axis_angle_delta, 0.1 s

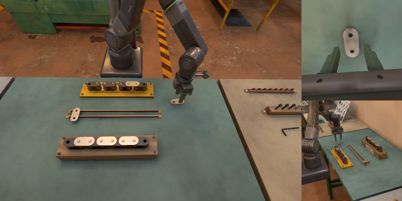R 379 320 47, 0 0 -100, 99 16 0, 45. Base. Camera 837 140 626, -60 5 -80, 2 100 5

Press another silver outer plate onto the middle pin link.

position: 0.0 0.0 -2.4
base: 0.0 0.0 0.0
